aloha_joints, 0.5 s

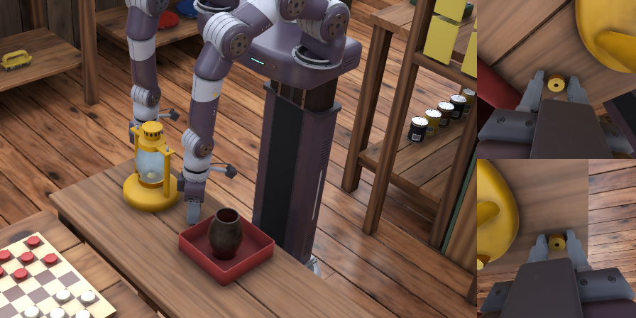R joints -13 70 19 96 0 -6 13, 370 -119 812, 0 0 -100, 0 -100 0, 33. L joints -9 61 41 72 0 6 -38, 412 136 813, 0 0 -100, -72 -69 0, 42. Torso joints 867. Base. Camera 1351 1140 1983, -60 -55 -58, -71 70 8
[-0.149, 1.058, 0.716, 1.250, 0.003, 0.112, -0.661, 0.44, -0.224, 1.230, 0.340, 1.674, -0.001, -0.106, 0.220, 0.35, 0.867, 0.000, 0.000, 0.000]

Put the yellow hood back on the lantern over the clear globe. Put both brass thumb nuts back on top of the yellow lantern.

[-0.149, 1.058, 0.716, 1.250, 0.006, 0.114, -0.663, 0.02, -0.223, 1.229, 0.340, 1.675, -0.003, -0.105, 0.221, 0.00, 0.867, 0.000, 0.000, 0.000]
